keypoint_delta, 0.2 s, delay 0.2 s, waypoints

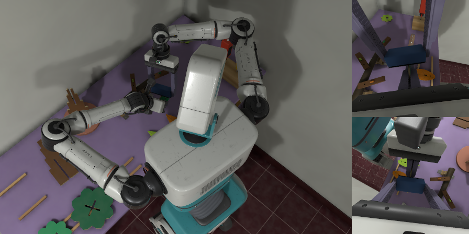R -33 1215 817, 4 95 -31, -88 17 43, 89. L -29 1279 791, 39 79 48, 88 -18 -44, 3. Base. Camera 1422, 1 87 49, 100 -2 0

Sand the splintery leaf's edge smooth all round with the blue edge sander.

R504507507492501502510499493 L500499500496500502504498498 B500500500
